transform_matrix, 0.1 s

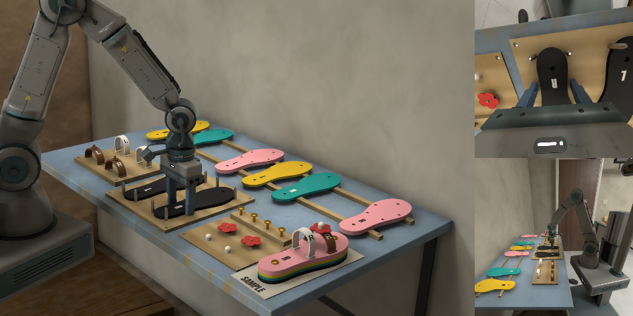R 318 -272 21, -1 -1 -100, 25 97 -1, 65. Base. Camera -775 -1236 719, 75 55 -37, 60 -80 3
matrix: -0.969 0.246 -0.009 0.318 0.246 0.969 -0.007 -0.272 0.007 -0.009 -1.000 0.021; gripper: 0.065
base: 0.000 0.000 0.000

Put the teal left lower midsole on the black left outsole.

matrix: -0.969 0.246 -0.008 0.318 0.246 0.969 -0.008 -0.272 0.006 -0.010 -1.000 0.028
